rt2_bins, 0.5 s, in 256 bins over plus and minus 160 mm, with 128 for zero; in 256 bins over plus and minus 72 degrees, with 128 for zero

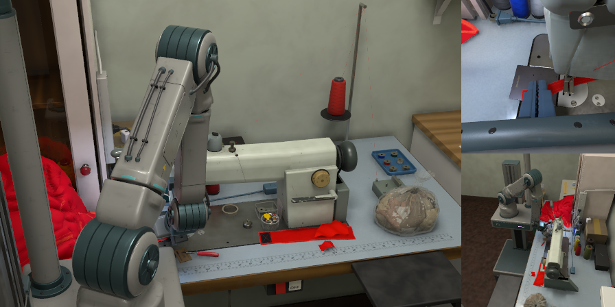R 174 414 21, -16 70 -70, 98 22 0, 2. Camera 85 -789 913, 17 85 -49, 98 -20 0

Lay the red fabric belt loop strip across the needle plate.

0 128 129 128 128 128 128 205
